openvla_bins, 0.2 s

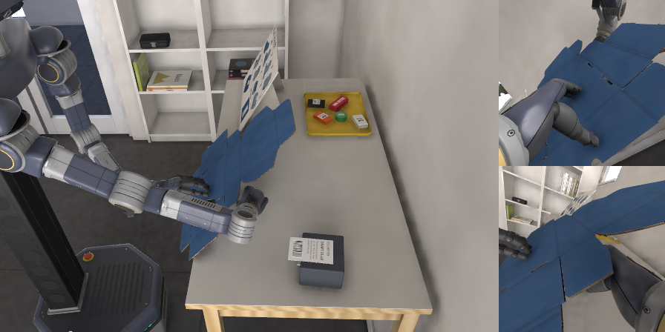R -15 120 1292, -13 34 93, 40 -84 37, 0, tips 14 43 123, 21 50 125, 4 49 124, -12 51 122, -28 53 109. L -176 117 1389, 79 46 40, -61 53 59, 96, tips 15 12 123, 21 -106 124, 3 -108 125, -13 -107 122, -28 -104 102. Base. Camera 1768, -5 -76 -65

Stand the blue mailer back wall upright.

128 127 129 128 128 128 1 127 119 133 129 133 131 128 130 129 128 128 128 128 128 128 128 128 128 128 128 128 255 128 128 128 128 128 128 129 129 128 128 128 128 128 128 128 128 128 128
